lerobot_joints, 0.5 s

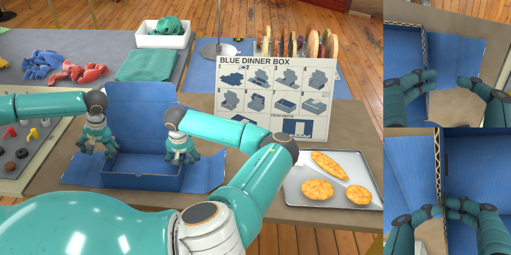R joints 81 50 -65 104 69 -86 -19, 499 -126 28, 17 0 -98, 1 100 0, 0, tips 0 -12 130, 12 4 130, -12 5 131. L joints 98 51 -80 100 84 -94 -21, 482 160 71, 2 23 -97, 2 97 23, 33, tips 0 25 129, 12 -25 131, -12 -25 131. Torso joints 449. Base. Camera -206 -256 805, 75 10 -65, 9 -99 -5
{"right_j1.pos": 80.7, "right_j2.pos": 50.4, "right_j3.pos": -64.8, "right_j4.pos": 104.5, "right_j5.pos": 68.5, "right_j6.pos": -86.2, "right_j7.pos": -19.3, "right_grip.pos": 0, "right_thumb_x.pos": 0.0, "right_thumb_y.pos": -11.7, "right_thumb_z.pos": 130.1, "right_index_x.pos": 11.5, "right_index_y.pos": 4.3, "right_index_z.pos": 129.9, "right_middle_x.pos": -11.5, "right_middle_y.pos": 4.7, "right_middle_z.pos": 130.9, "left_j1.pos": 97.5, "left_j2.pos": 51.0, "left_j3.pos": -79.6, "left_j4.pos": 100.0, "left_j5.pos": 84.5, "left_j6.pos": -93.6, "left_j7.pos": -21.0, "left_grip.pos": 26, "left_thumb_x.pos": 0.0, "left_thumb_y.pos": 25.1, "left_thumb_z.pos": 129.4, "left_index_x.pos": 11.5, "left_index_y.pos": -24.7, "left_index_z.pos": 131.1, "left_middle_x.pos": -11.5, "left_middle_y.pos": -25.4, "left_middle_z.pos": 130.6, "t1.pos": 449.1, "forward.pos": 0.0, "left.pos": 0.0, "turn_left.pos": 0.0}

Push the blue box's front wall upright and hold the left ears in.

{"right_j1.pos": 83.9, "right_j2.pos": 51.9, "right_j3.pos": -62.2, "right_j4.pos": 105.6, "right_j5.pos": 72.7, "right_j6.pos": -89.8, "right_j7.pos": -19.5, "right_grip.pos": 25, "right_thumb_x.pos": 0.0, "right_thumb_y.pos": -29.4, "right_thumb_z.pos": 129.5, "right_index_x.pos": 11.5, "right_index_y.pos": 24.8, "right_index_z.pos": 130.1, "right_middle_x.pos": -11.5, "right_middle_y.pos": 26.0, "right_middle_z.pos": 130.1, "left_j1.pos": 97.2, "left_j2.pos": 49.8, "left_j3.pos": -80.9, "left_j4.pos": 99.0, "left_j5.pos": 83.6, "left_j6.pos": -94.1, "left_j7.pos": -20.6, "left_grip.pos": 32, "left_thumb_x.pos": 0.0, "left_thumb_y.pos": 24.2, "left_thumb_z.pos": 129.7, "left_index_x.pos": 11.5, "left_index_y.pos": -32.3, "left_index_z.pos": 134.6, "left_middle_x.pos": -11.5, "left_middle_y.pos": -33.5, "left_middle_z.pos": 135.4, "t1.pos": 448.3, "forward.pos": 0.0, "left.pos": -0.1, "turn_left.pos": 0.0}
